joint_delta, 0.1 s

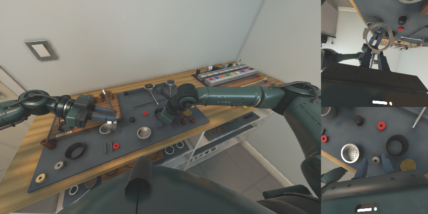R joints 79 42 -90 121 -112 62 27, 423 -51 61, 27 40 -88, 82 -57 0, 39. L joints 82 70 -92 114 -35 47 104, 401 132 151, 0 -90 -43, 100 0 1, 20. Torso joints 386. Base. Camera 111 -12 457, 71 -10 -70, -14 -99 0

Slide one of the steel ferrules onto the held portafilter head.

R482499489496470487504500 L500501501500501500500480 B500500500
